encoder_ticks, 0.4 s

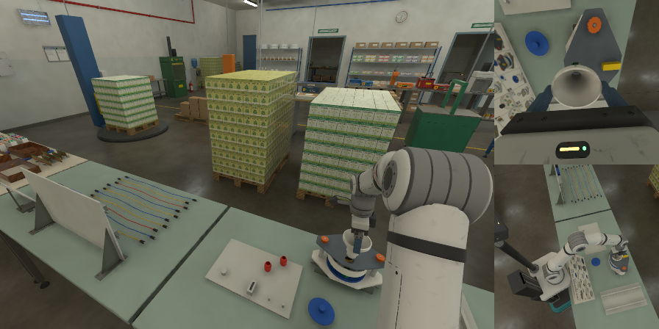R joints 12 31 98 -9 52 101, 592 -140 252, -3 -13 -99, 96 -29 0, 91. Torso joints 599. Base. Camera 14 162 838, 87 14 -48, 15 -99 0
2180,2398,3159,1940,2645,3198,91,599,0,0,2048

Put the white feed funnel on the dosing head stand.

2181,2403,3162,1937,2636,3199,81,599,0,0,2048
